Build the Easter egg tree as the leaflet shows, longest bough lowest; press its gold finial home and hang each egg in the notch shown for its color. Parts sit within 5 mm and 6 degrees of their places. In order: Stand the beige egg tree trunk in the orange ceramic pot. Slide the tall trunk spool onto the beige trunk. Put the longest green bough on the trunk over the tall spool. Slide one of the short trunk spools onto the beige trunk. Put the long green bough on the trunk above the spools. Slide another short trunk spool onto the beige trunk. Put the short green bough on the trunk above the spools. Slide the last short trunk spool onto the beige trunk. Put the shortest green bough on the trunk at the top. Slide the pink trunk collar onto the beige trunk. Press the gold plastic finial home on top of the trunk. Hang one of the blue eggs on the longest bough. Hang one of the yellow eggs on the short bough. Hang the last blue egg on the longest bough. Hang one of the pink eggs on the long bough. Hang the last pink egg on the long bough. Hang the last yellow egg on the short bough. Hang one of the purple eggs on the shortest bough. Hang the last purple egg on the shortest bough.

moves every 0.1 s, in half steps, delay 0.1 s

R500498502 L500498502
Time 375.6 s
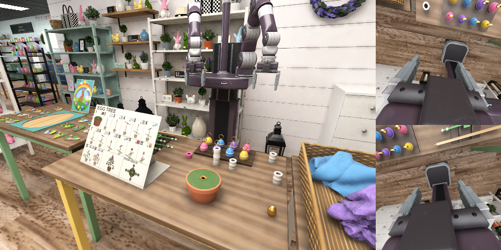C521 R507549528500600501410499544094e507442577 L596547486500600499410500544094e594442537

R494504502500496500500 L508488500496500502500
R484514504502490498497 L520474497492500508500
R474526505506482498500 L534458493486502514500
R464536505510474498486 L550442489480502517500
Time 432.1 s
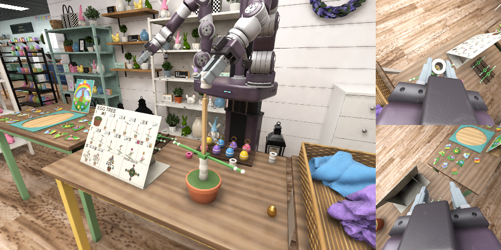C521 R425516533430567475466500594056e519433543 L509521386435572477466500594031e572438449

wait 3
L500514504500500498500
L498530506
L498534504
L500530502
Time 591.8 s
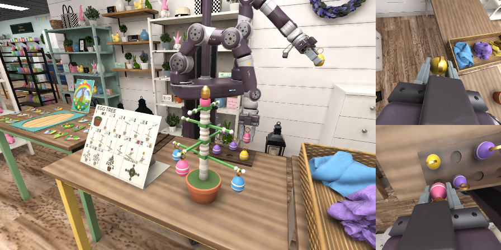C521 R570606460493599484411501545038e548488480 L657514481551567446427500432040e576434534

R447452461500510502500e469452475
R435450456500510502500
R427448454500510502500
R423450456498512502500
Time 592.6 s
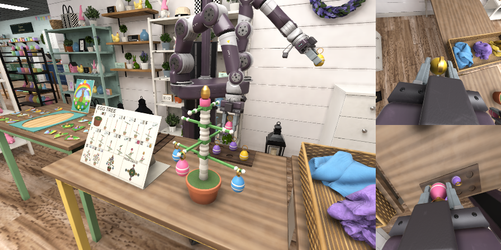C521 R541584442491599486419501559038e526466471 L657514481551567446427500432040e576434534

R423456460500512502500
R431460464498510502500
R443466470498508502500
R457476479500506502500
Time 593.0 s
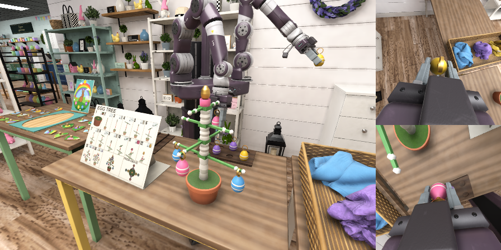C521 R526576434490599487424501565038e514458469 L656514481551567446427500432040e576434534

R472484487
R486492494
hold
hold
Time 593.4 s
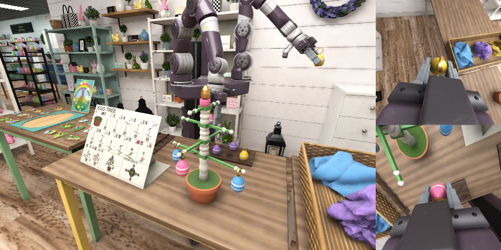C521 R521573432489599487425500566038e510456469 L656514481551567446427500432040e576434534

hold
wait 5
R510508488
R523518475
R531526465
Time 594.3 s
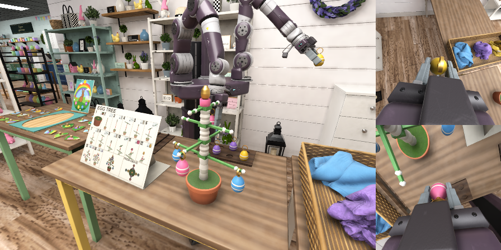C521 R522574430488599487425500566038e511457467 L656514481551567446427500432040e576434534

R535530459
R537532457498498498500
R535530457
R525524463
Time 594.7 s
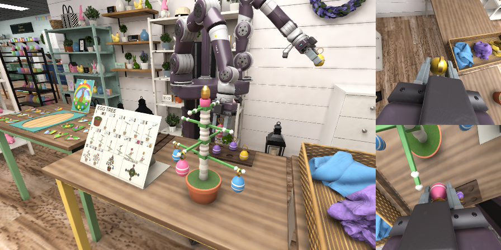C521 R530582421488599487424499566038e517464460 L657514481551567446427500432040e576434534

R511516466
R493508468498498500500
R481502471
R477502475
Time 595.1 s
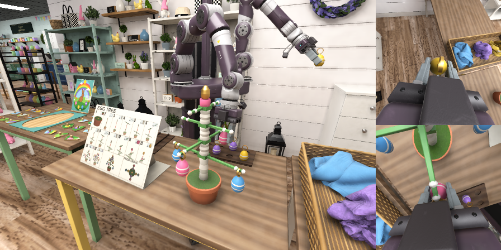C521 R532585413489598487424500565038e519470454 L657514481551567446427500432040e576434534

R481504479
R488510490
R494514498
R498508502
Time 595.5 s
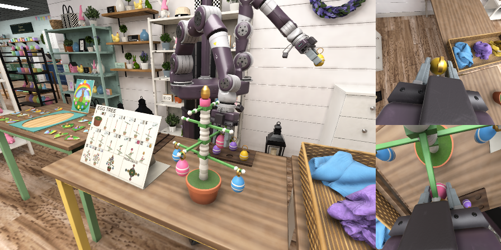C521 R528587409489598487424500565038e517472451 L656514481551567446427500432040e576434534

R500502502
hold
hold
hold
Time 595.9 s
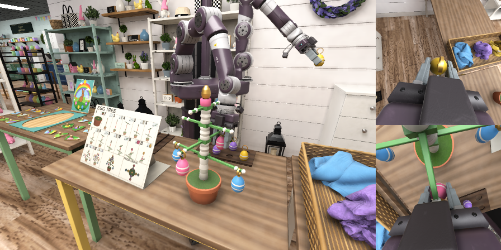C521 R529588409489598486424500565038e517473450 L657514481551567446427500432040e576434534

hold
R498498502
hold
hold
R498498502500500500522
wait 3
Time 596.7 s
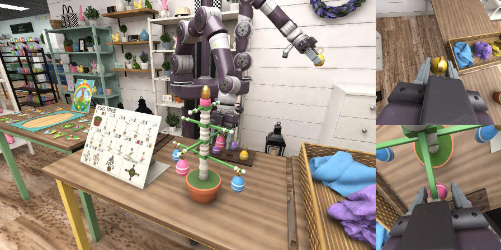C521 R528588409489598487424500565060e517473450 L657514481551567446427500432040e576434534

R500496502 L498498500
R506482508 L488502486500506500500
R512462516 L479508467502512502500
R515444526 L465514445502520504500
R515436536500496500500 L454518425504526504500
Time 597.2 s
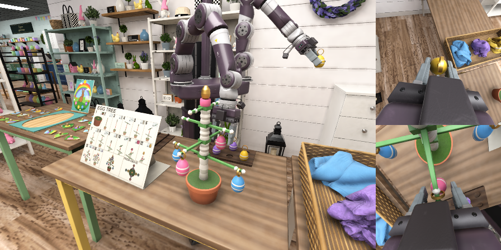C521 R530582411489598486424500565060e517470453 L654516475547568444423500436040e577434534

R507446542498490498500 L446520415504530504500
R495464544498484498500 L442522412502532504500
R481474556496478498500 L438522414502534504500
R470474567494470498500 L436522416504532504500
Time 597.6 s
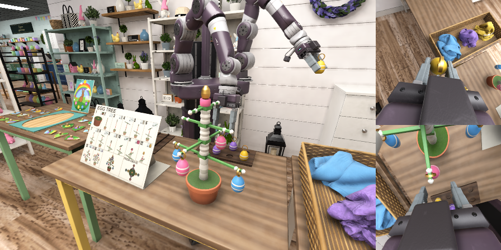C521 R531572420491598483418503557060e515460463 L642521456531572437411500455040e584435529

R460470575494466498500 L436522420504532504500
R452464577496464498500 L434524420502532502500
R442456568496466500500e446448567 L432524422500530502500
R430446556496470502500e446442561 L430524426500530502500e511520448
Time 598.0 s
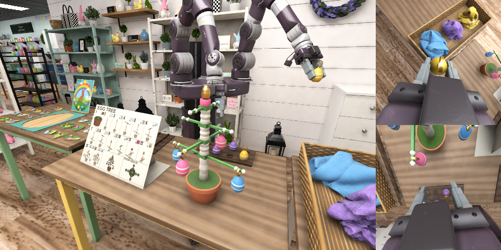C521 R523565436499597476406507534060e505450478 L628528438515574435403499477040e590437518

R423440540498474504500e444442563 L428526426502530502500e507524448
R417436526498480506500 L428528426502530502500
R418430510498486508500 L430526428500528500500
R418428498496490508500 L430526430500528500500
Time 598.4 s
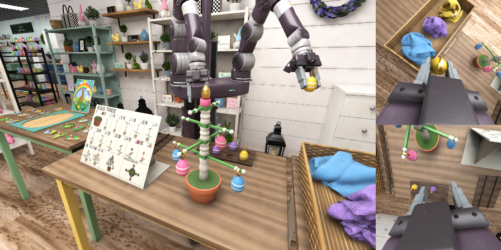C521 R506551444502596473402506516060e493438493 L612534421499576435400498499040e592441505

R418426488494494508500 L430528430500528502500
R418424482492494508500 L430528430500528502500
R419424476488494508500 L430528430500526500500
R421424470486494506500 L430530430498526500500
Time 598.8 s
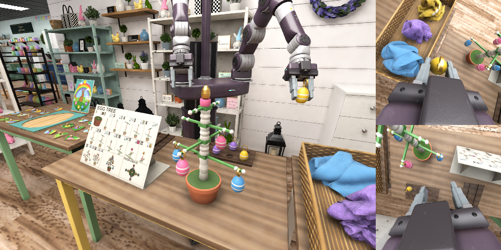C521 R489535441500595467401503510060e488436512 L597541405486577437402498520040e591448491

R423422464482494504500 L428530430498526500500
R425424462476492503500 L428532430498524500500
R433432458472490501500 L428532432498524500500
R441444454468492501500 L428532434498524500500
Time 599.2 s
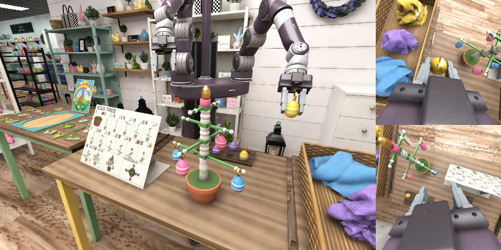C521 R473518432502588453400504503060e494437518 L581549390475577441407498538040e588458478

R449462451466496501500 L428532436498524500500
R457480447468500503500e489492466 L426532436498524500500
R465500445470508505500e477492461 L426534438498522500500
R469512447476514505500e475496461 L426534442496520500500
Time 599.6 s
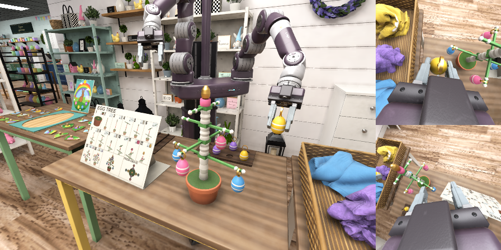C521 R463512421503575434400503500060e495436512 L564557375465577447416499554040e583472465

R477512461484514506500e481502469 L433530450496518500500
R487508478488512506500e487502480 L443524458496516500500
R494504492e494502490 L459516471496512500500
L474510483498508500500
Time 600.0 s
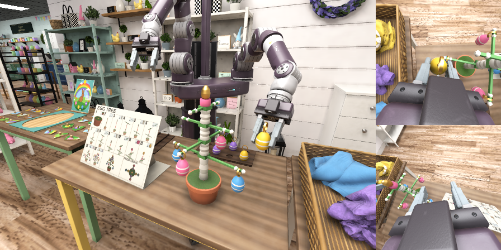C521 R459515412494567426400500508060e490435505 L550564365459577452424500565040e576490457

R502496504 L488504494
hold
hold
hold
hold
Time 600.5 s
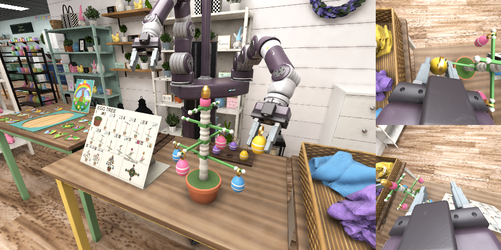C521 R459515412494567426400500509060e490435505 L548566363458577452425500567040e575496455

hold
R504498504 L504496502
L506496504
R504496504
hold
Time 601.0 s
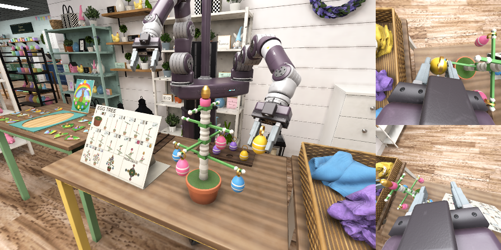C521 R459515413494567426400500509060e490436505 L548565363458577452425500567040e575496455

R502498504
hold
hold
L502498502
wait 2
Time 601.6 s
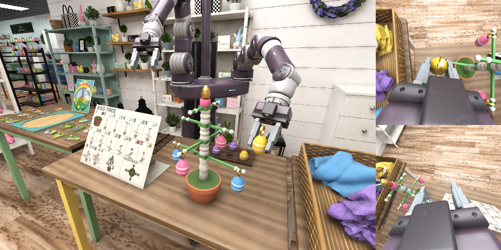C521 R459515413494567426400500509060e490436505 L548565363458577452425500567040e575496455

L498498504
L484502508498500500500
L468508511
L456512515
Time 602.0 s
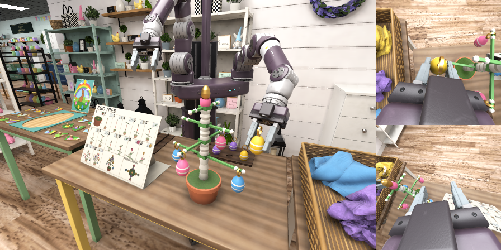C521 R459515413494567426400500509060e490436505 L546566364458577452425501567040e574496456

L447514519498500500500
L449512523
L453508525
L463502525
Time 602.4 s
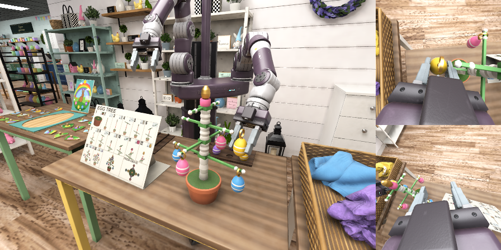C521 R459515413494567426400500509060e490436505 L534570367458576451425502566040e568494457

L471500525
L477500523
L483504520
L492508512
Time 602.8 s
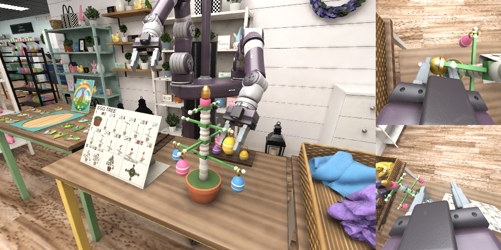C521 R459515413494567426400500509060e490436505 L528570372458576451425502566040e564490458

L498514506500500500520
hold
hold
hold
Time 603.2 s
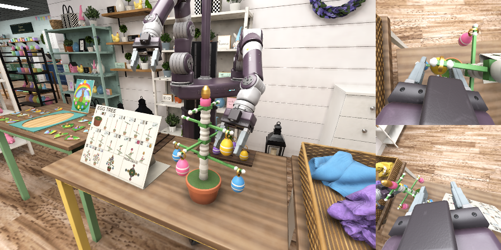C521 R459515413494567426400500509060e490436505 L527573373458576451425501566060e563491458

hold
hold
hold
R518510502504502500500 L510484512
R538524505508504498500 L519466525
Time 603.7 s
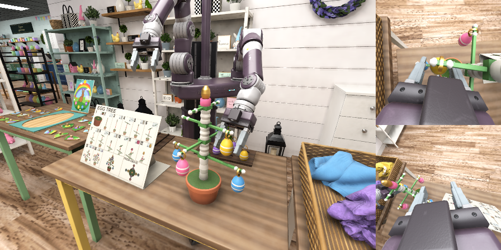C521 R459516413493567426400500509060e490436505 L527572373458576451425501566060e563491458

R562538508514504498500 L533448537500498500500
R580548508518506498500 L547438547500494498500
R588556510520508497500 L559444550502488498500
R590558514520508497497 L567456550504482498500
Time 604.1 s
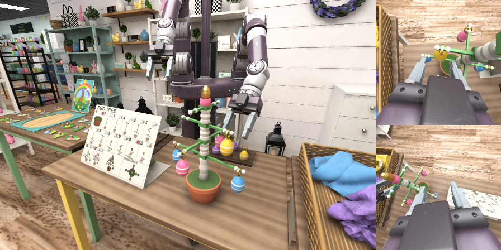C521 R474525413491575435401500514060e489435503 L536561381460576449423502564060e567477464

R590558516520506497500 L577460552506478498500
R589560520520506495500 L583460556506474498500
R589560524518508494500 L584460560504474498500
R589558528518508494500e533516447 L584460562504474498500
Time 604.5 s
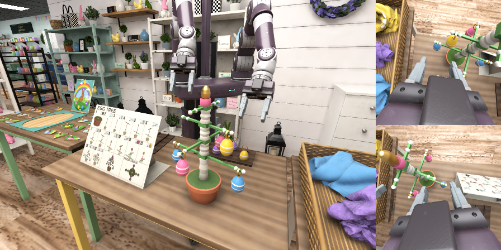C521 R493538417488584448402499520057e490436493 L552552392470578445413501549060e573462474

R587558532516506494500e541520451 L582460562504474498500
R585558532514506494500e547524453 L582464562504474498500
R585560532514506494500e555528453 L582464564502472500500e513474532
R585562532514506494500 L582466566502472500500e522456559
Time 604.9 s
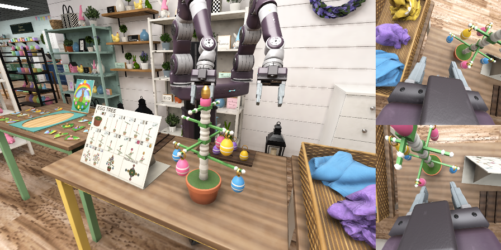C521 R512551423487590459404499526057e500440481 L570543404482579442405501531060e579451487

R583562534512506494500 L580466568500474500500e518464565
R581564534512506492500 L580470568498474500500e516470566
R579564534510506492500 L580470568498474500500
R577566534510506494500 L578470568498472500500
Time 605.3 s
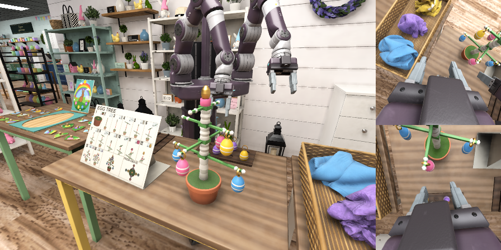C521 R530565430488594468405499532057e514448473 L588535418493578438401500512060e583442501

R575568534510506494500 L578472568498472500500
R573570534510506492500 L578474570496472500500
R571572534508506492500 L578476572496472498500
R567574536508506492500 L578476572496472498500
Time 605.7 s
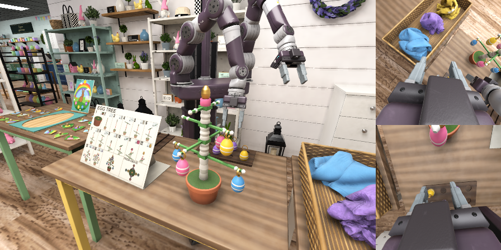C521 R546581437489596475407499537057e530459469 L606529433505576435400499491060e585437516

R565574536508506492500 L578476572496472498500
R563574534508506494500 L578476572496470498500
R555568529508506494500 L576478572494470498500
R545558525506506494500 L578478574494470496500
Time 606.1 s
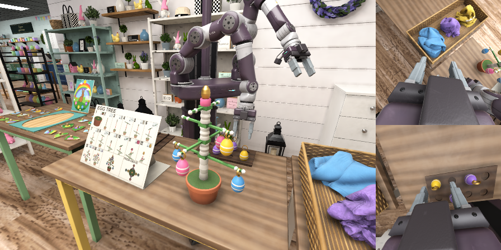C521 R560598444490598481409499541057e545474468 L623524449519573434404499471060e582435527

R534542519504504494500 L576476574496468496500
R520526513 L576476576496468496500
R508512504502500496500 L574476576496468496500
L574476576496468496500
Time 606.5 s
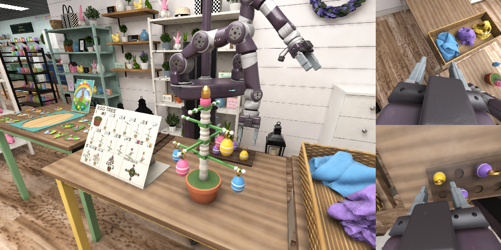C521 R567606448492598484410499544057e551483469 L641519465535570437413499450060e578435533

L566478568498472496500
L556482558498476496500
L539486543498482496500
L525490529500488496500
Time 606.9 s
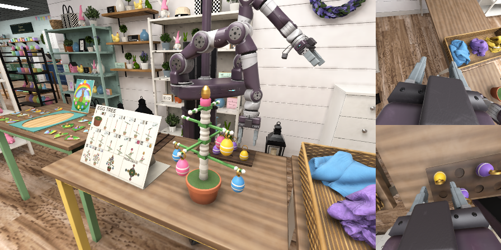C521 R567606448492598484410500544057e551484468 L655515479548567443424499435060e576435534

R498498502 L512492514
hold
L498498502500498500500
hold
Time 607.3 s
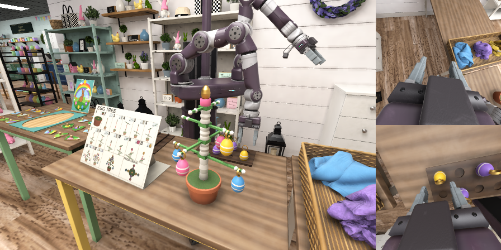C521 R567606448492598484410500543057e551483468 L657515481550567445427500432060e576435534

hold
hold
R496498500 L494496500
R494498498 L492496500
hold
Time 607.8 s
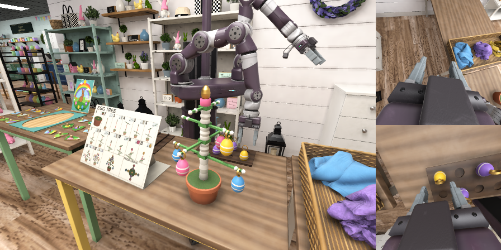C521 R567606448492598484410500543057e551483468 L657515481551567445427500432060e576435534

hold
hold
hold
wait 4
R496514500
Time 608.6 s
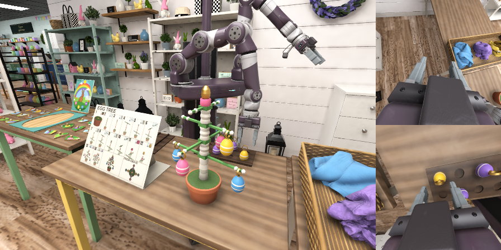C521 R567606448492599484410500544057e551483468 L657514481551567445427500432060e576435535

R492530498
R488542496
R488552494
R490552492
